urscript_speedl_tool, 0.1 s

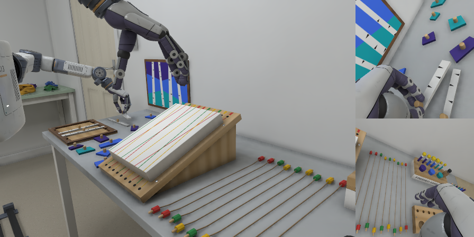R -56 66 511, 0 100 0, 97 0 24, 96, tips 15 -12 123, 21 106 124, 4 106 125, -13 107 122, -28 104 102. L -310 335 1427, 0 100 0, -100 0 2, 5, tips 14 -36 124, 25 -56 125, 6 -57 125, -10 -40 64, -21 -39 57. Base. Camera 397, -1 27 96, 100 5 0

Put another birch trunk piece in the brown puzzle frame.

speedl(in_tool([0.000, 0.000, 0.000, 0.00, 0.00, 0.00]), a=5) # right
rq_move(0) # right
set_thumb([0.000, 0.000, 0.000]) # right
set_index([0.000, 0.000, 0.000]) # right
set_middle([0.000, 0.000, 0.000]) # right
set_ring([0.000, 0.000, 0.000]) # right
set_little([0.000, 0.000, 0.000]) # right
speedl(in_tool([-0.003, 0.011, -0.002, 0.00, 0.00, 0.00]), a=5) # left
rq_move(251) # left
set_thumb([0.000, 0.000, 0.000]) # left
set_index([0.000, 0.000, 0.000]) # left
set_middle([0.000, 0.000, 0.000]) # left
set_ring([0.000, 0.000, 0.000]) # left
set_little([0.000, 0.000, 0.000]) # left
set_base([0.000, 0.000, 0.00])
